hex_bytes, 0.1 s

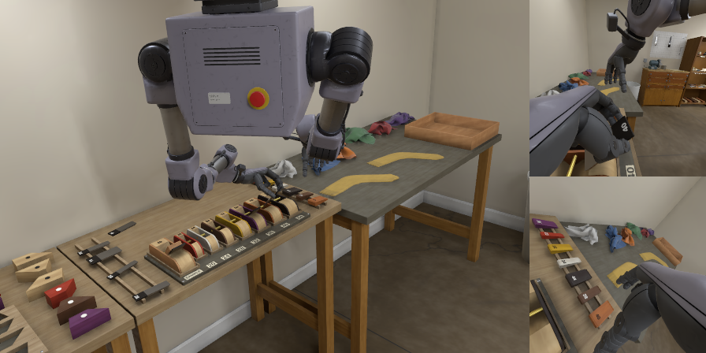R 128 681 1675, -6 100 -4, 38 6 92, 96, tips 15 -12 123, 26 105 124, 5 106 125, -16 106 122, -40 102 103. L -5 707 1550, 65 72 -23, -53 22 -82, 33, tips 14 -22 124, 23 -71 125, 5 -70 126, -12 -43 56, -28 -41 51. Base. Camera 1698, -2 39 92, 100 6 0

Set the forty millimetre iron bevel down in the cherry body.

800800800800800800000800800800800800800800800800800800800800800800800800800800800800CFD800800800800800800800800800800800800800800800800800800
